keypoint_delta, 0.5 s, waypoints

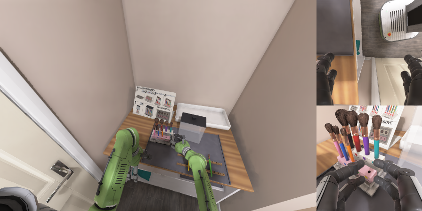R 113 674 457, -37 39 84, 92 5 38, 15, tips 18 -15 147, 18 16 147, -18 16 147, -18 -16 147. L -110 619 255, 5 100 3, -26 4 -96, 126, tips 18 74 147, 18 -74 147, -18 -74 147, -18 74 147. Base. Camera 1606, 0 62 78, 100 0 0

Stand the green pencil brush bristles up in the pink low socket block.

R540465497581601452586596430t500501500i500500500m500500500r500501500 L500500500500500500500500500 B500500500
